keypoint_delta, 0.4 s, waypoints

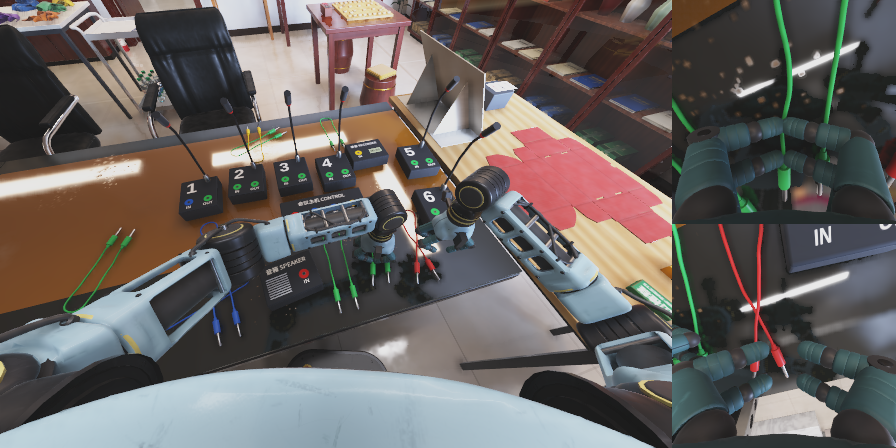R 268 526 285, 0 100 0, 100 0 -2, 24, tips 19 -20 109, 19 20 109, -19 20 109, -19 -20 109. L 104 589 285, 0 100 0, 99 0 -12, 0, tips 19 5 109, 19 -7 109, -19 -7 108, -19 7 108. Base. Head 2 56. Camera 581, 0 83 56, 100 0 0

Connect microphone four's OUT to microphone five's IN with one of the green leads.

R500500500496500500505500500t500500500i500500500m500500500r500500500 L498482501500500499500500499t500492493i500512491m500510492r500489492 B500500500
